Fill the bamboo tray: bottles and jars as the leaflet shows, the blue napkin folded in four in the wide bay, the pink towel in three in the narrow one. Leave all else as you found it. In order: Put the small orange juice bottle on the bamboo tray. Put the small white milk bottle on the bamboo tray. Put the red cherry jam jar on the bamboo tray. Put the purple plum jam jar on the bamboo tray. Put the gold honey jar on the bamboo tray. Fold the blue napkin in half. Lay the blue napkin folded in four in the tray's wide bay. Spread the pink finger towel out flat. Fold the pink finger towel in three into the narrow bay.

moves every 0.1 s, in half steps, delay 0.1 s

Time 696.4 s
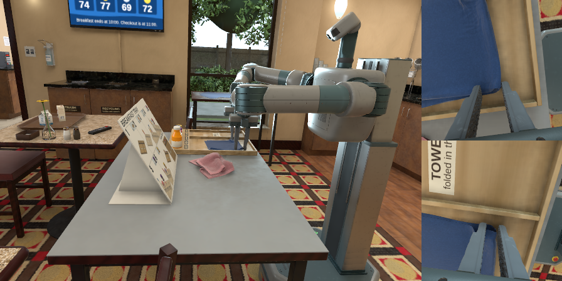C517 R538607603501599488600500507034e565520688 L541607563499599512600500508034e535531471

R502496498 L502496498
R502486498 L502486498
R502472498e502482500 L502470498
R499444492500498500503e498468494 L499444492500500500503
R489424481502496500513e489458487 L494424479500496500514
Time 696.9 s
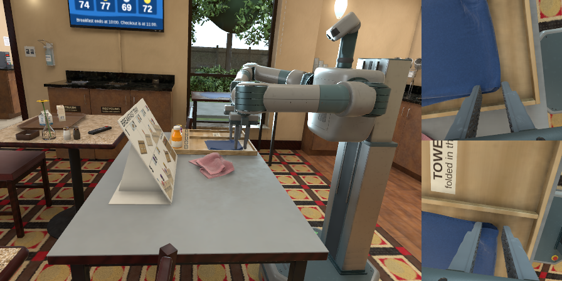C517 R538604603501599488600500507034e565519688 L541604563499599511600500508036e535530471

R467428453502490500500e459458459 L480428448500490500500
R446446424502486500512e427462424 L466444415500484500513
R429466402502482500500 L456464388498480498500
R424476394502480500511 L451474378498478498514
R424480394502480502500 L451478378496476498500
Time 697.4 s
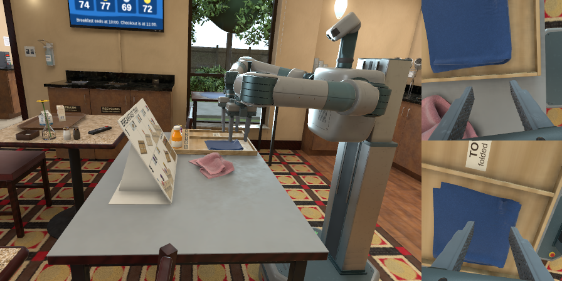C517 R528592590502599489599500516070e556511678 L534592548498599511598500517074e538522458

R426480396502478502511 L453478380496476500513
R424480396502480502500e431486384 L453478380496476500500e541486403
R424480394502480502512 L451478378496476500513e545486411
R422480394502480504500 L449478378496476500500e547490415
R424480394502480504511 L451480378496476500513e548492419
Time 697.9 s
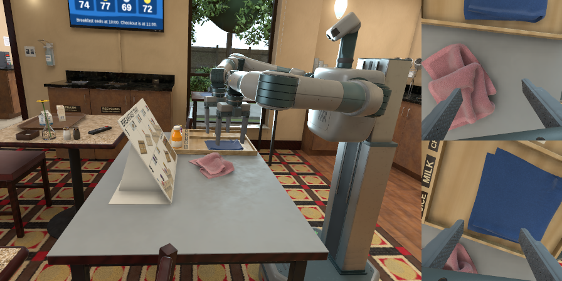C517 R511588567504600492595499531093e539507654 L523587522498600509594499535101e547519436

R424482396502480502500 L451480380496478500500
R424482396502480502512 L453478380496478500510
R424482396502480502500 L454480388496478500500
R423480398502480504509 L460482399498480500504
R429482404502480504500 L470486423498484500500
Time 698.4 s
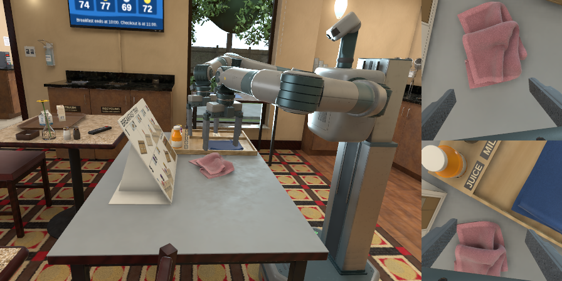C517 R494584544504600494589499546125e529507627 L512583496497600506586499550128e557518420

R436484415500482504503 L482488448498490500500
R451488436500486502500 L492492475
R467490459500492502500
R483494481
hold
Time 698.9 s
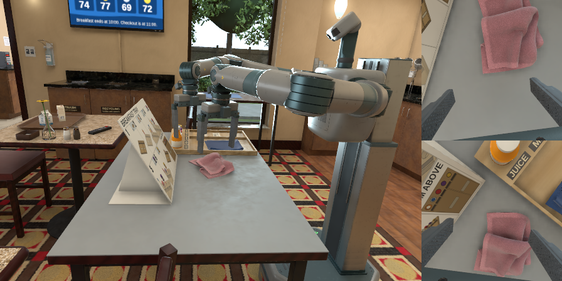C517 R482582529504600495584499555128e527510604 L509582487497600505583499555128e561518415

hold
L502498502
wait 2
R502498502
R502498504 L502498504
R500498506 L502498506
hold
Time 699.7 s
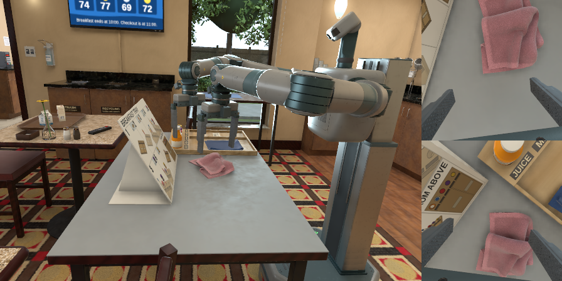C517 R481582528504600495583500555128e527510603 L509582487497600505583500555128e561518415

R502498504
hold
hold
R504510500498496500488 L501508508500500500487
R506526498498494498460 L499524514500500500460
R512554495494486496460 L496552526498500500461e480520521
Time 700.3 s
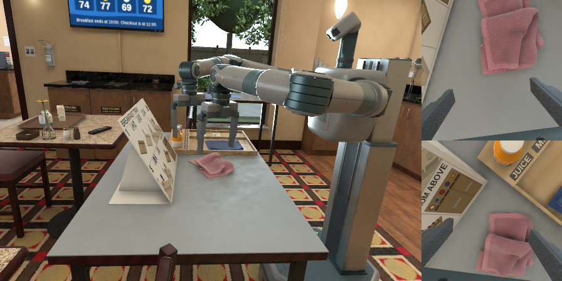C517 R481582529504600495583500555128e527510603 L509582488497600505583500555128e561518416

R517578491492482493460 L493576536498500500460
R519598489490478493460 L493592542498500500460
R521602490490478493477 L493596544498500500480
R517590491492482495500 L495586536498500500500
R512572495494488496500e499550492 L498570524
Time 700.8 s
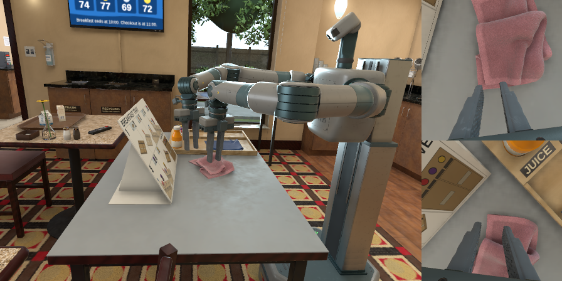C517 R484599526509599491575499566036e525522604 L507598495498600504583500555028e556525421

R506550498 L499552512
R504536500 L502538504
R502522500 L502522502
R502510502500500502464 L502510502500500500490
R502504502 L502506500500500500490
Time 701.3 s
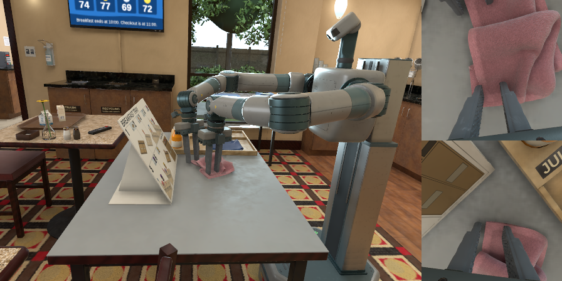C517 R485611526512599489572499570036e525529603 L506610497498600504583500555028e553531424

R502506502 L502508500500500500490
L500506500500500500491
L500504500500500500495
R500506500 L500504500498500500495
R502502500 L500500500
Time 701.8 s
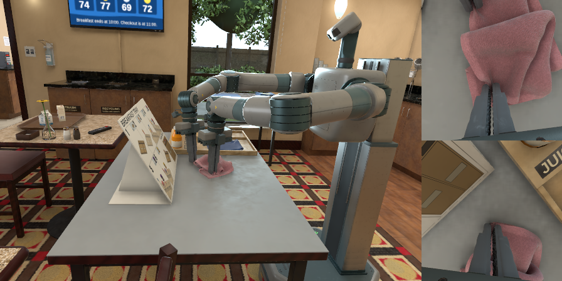C517 R486610526511599489572500570005e525529603 L507610498498600504583500555005e554532424

R502492500 L500490500
R502478502 L500476498500498500500
R500450504500502500500 L502450496502498502490e503472492
R497420510502506502500e498476500 L507422492e509456487
R495394516504512502500e504438504 L513396489504496504500e518444477
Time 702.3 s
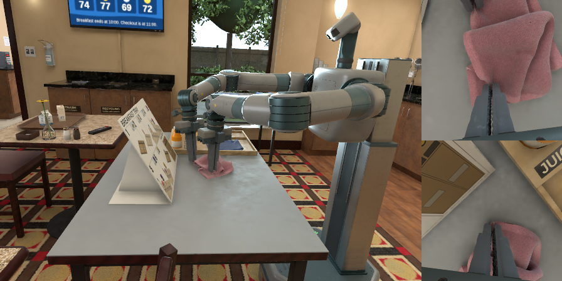C517 R485609526511599489572500570005e525527604 L506608497498600504583500555004e554530424

R491380519506518504500 L515382483506496502500
R484368521506524504500 L504374478506500502500
R485370519508528505500 L490374471504508502500
R483378517508534503500 L467380465500518500500
R483386513508538503500 L449386462496528500500
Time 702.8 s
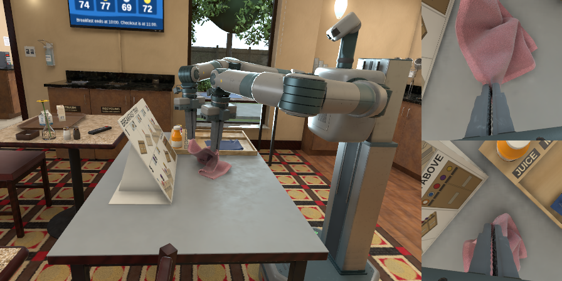C517 R483586529507599491579500561004e526511606 L508585494495600507583500556004e559518418

R483394511508540503500 L433392459494536498500e483450533
R481398509508542503500 L427398458492540499500e479448543
R483400509508542503500 L423400458492542499500
R483402509508542503500 L423404458490542499500
R485408509508540503500 L427408458492540499500
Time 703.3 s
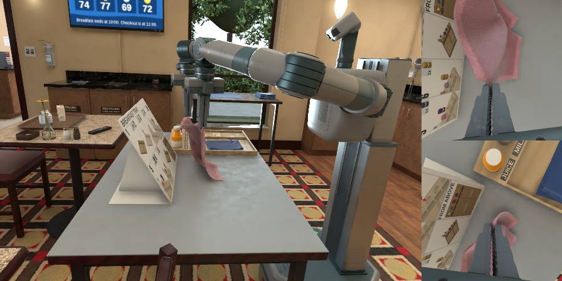C517 R478560531503600495594499533004e530498601 L493560484498600505594500533004e556507424

R485418507508536503500 L433416463492536499500
R490438505506528502500 L450436472494528502500
R494456506504518502500 L465456481494520502500
R500476506502510502500 L483478491
R502488504
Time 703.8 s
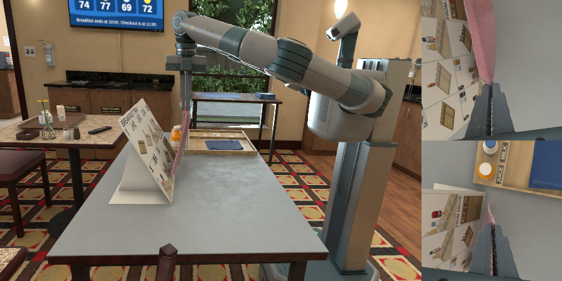C517 R475544532500600500599500511004e533489593 L480544477500600502599499511004e551499435

L500496502
hold
hold
hold
hold
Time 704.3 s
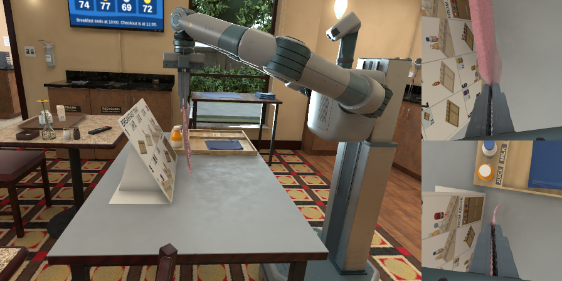C517 R474542532500600500600500508004e533489593 L479543476500600500600500508004e551498436

L504498502500502500500
R504498502500502500500
hold
hold
hold
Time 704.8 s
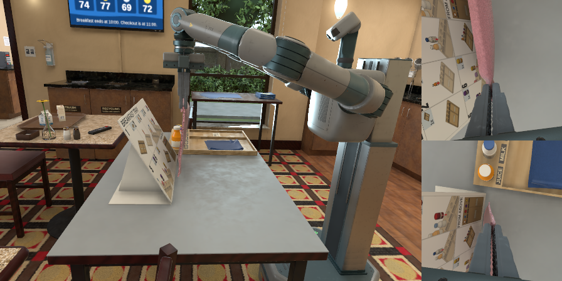C517 R475542532500600500600500507004e533489593 L479543476500600500600500507004e551499436

hold
R514504503 L512504503
R526512504 L526512504
R550526506 L550524506e519512461
R570536509 L570534507
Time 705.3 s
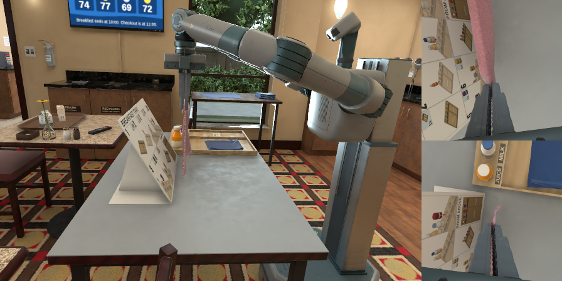C517 R476543532500600500600500507004e533488595 L480544476500600500600500507004e552499435

R585544510e497500564 L586542508
R591548511e499500560 L592548509
R592552509 L592552509
R592554509 L590556509
R590558509 L588558509
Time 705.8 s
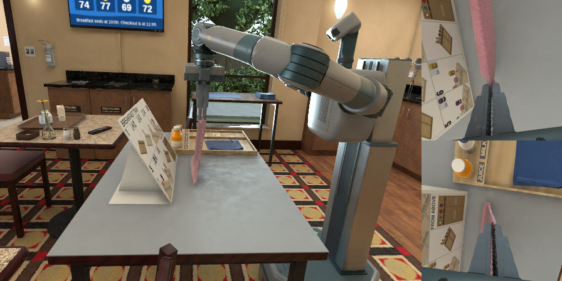C517 R493553533499600500600501507004e533487609 L497553477499600500600501507004e559504422

R587560511 L588558509
R584562508 L586560508e529528460
R584564508 L584562508
R584564508 L582564508
R582564508e495518514 L582566508
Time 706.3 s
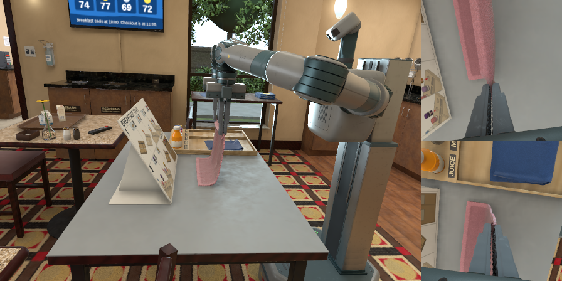C517 R509565535499600500600501507004e533490616 L513565478499600500600501507004e566510411

R582564508e493518510 L582564508
R582564508e494518504 L582564508
R582566508e492522499 L582566508
R578568508 L578568508
R568564507 L570564507
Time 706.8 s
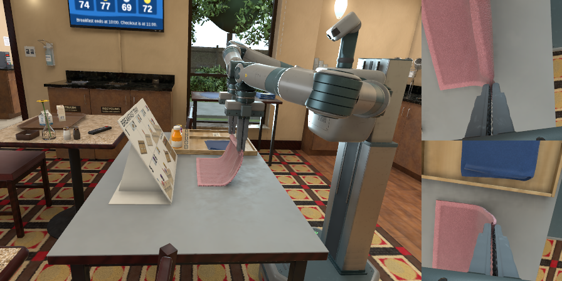C517 R526579536499600500600501507004e532493618 L530579480499600500600501507004e572517405

R558558506 L558558506
R550556506 L552556506
R546556505 L546554505
R544556505 L544556505
R542558505 L542556505
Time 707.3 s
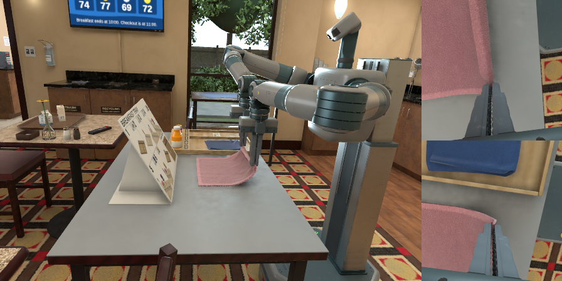C517 R541594537500600500600500507004e530499616 L545594481500600500600500507004e575524402

R540558505e489534483 L540558505e504530496
R540556505e489534485 L540556505
R534548505e491530485 L532548504
R528538504500500500530e493526489 L528538504500500500531
R516522503e497514492 L516520503
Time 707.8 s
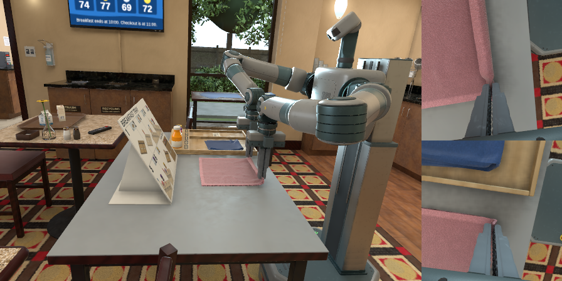C517 R549607538500600500600500507004e528506612 L553607481500600500600500507004e576531400

L510508503
R504500502
R502496502
R502488502 L502488502
R500474502500500500508 L500474502500500500507
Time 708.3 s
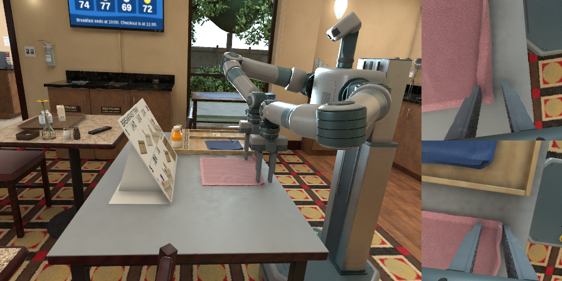C517 R551610538500600501600500507034e527507611 L555610482500600500600500507035e576533400

R492452501 L492450501
R480432500498500500527 L480432500500500500535
R454422499 L452422496
R428422497500500500529 L428422497500500500529
R408428495 L408426495
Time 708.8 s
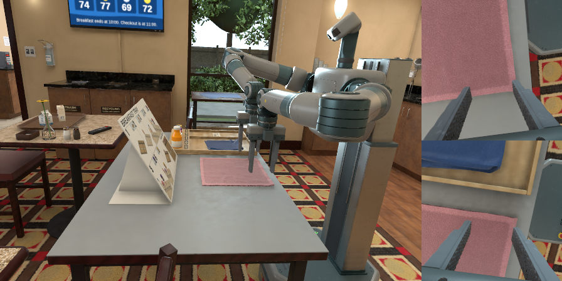C517 R546598538500600500600500507084e529501615 L550598481500600500600500507084e576527400

R402432495500500500522e509476515 L402432493498500500522e474460524
R408438495e507480511 L408438493
R420444496500500500508 L420444494500500502507
R440456497 L440456497500500502500
R460470499 L460470497
